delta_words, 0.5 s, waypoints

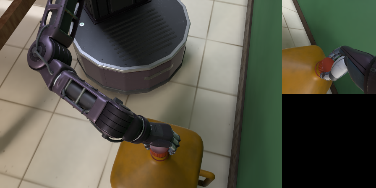R 47 703 242, 6 99 -14, 98 -3 20, 45, tips 12 9 105, 18 66 105, 3 68 105, -11 63 102, -23 62 92. Camera 1108, 0 87 49, 100 0 0

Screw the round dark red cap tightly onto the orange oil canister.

R right 2 down 7 near 5 tipaway 2 tipleft 1 close 15t502536490i499481496m500488498r501494499l500500500
